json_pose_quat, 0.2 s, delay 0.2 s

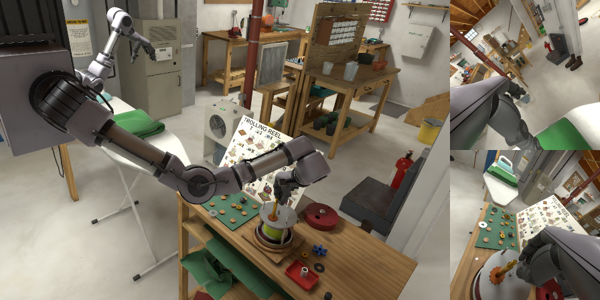R 542 -520 176, 0 1 -100, 49 87 1, 10, tips 15 34 124, 22 59 125, 5 60 125, -12 43 55, -28 40 50. L 592 425 415, 0 0 -100, -100 0 0, 96, tips 15 12 123, 26 -105 124, 5 -106 125, -16 -106 122, -40 -102 103. Base. Camera -152 -919 805, 62 60 -51, 73 -68 7
{"right": {"position": [0.542, -0.520, 0.176], "rotation": [0.003, -0.251, -0.968, -0.004], "gripper": 0.010, "thumb": [0.015, 0.034, 0.124], "index": [0.022, 0.059, 0.125], "middle": [0.005, 0.060, 0.125], "ring": [-0.012, 0.043, 0.055], "little": [-0.028, 0.040, 0.050]}, "left": {"position": [0.592, 0.425, 0.415], "rotation": [0.000, -0.707, 0.707, 0.000], "gripper": 0.096, "thumb": [0.015, 0.012, 0.123], "index": [0.026, -0.105, 0.124], "middle": [0.005, -0.106, 0.125], "ring": [-0.016, -0.106, 0.122], "little": [-0.040, -0.102, 0.103]}, "base": [0.000, 0.000, 0.000]}

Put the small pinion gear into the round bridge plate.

{"right": {"position": [0.542, -0.520, 0.151], "rotation": [0.001, -0.252, -0.968, -0.002], "gripper": 0.000, "thumb": [0.017, 0.047, 0.120], "index": [0.021, 0.052, 0.123], "middle": [0.005, 0.055, 0.122], "little": [-0.027, 0.040, 0.051]}}
